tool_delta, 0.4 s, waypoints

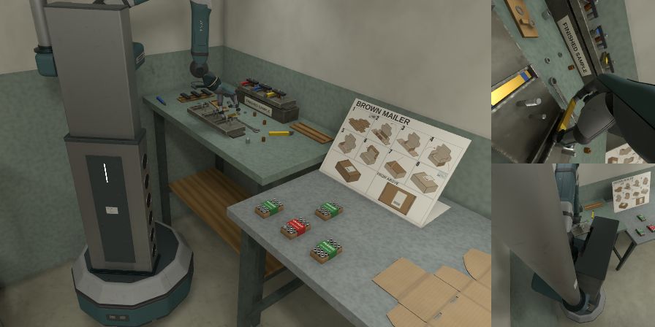R -38 628 1524, 24 92 -30, 78 0 62, 43, tips 15 7 125, 15 87 126, 6 44 69. Base. Camera 1536, 2 50 87, 100 -4 0

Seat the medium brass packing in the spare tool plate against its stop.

R497488492500500500485t501514500i501486500m500500497 B500500500
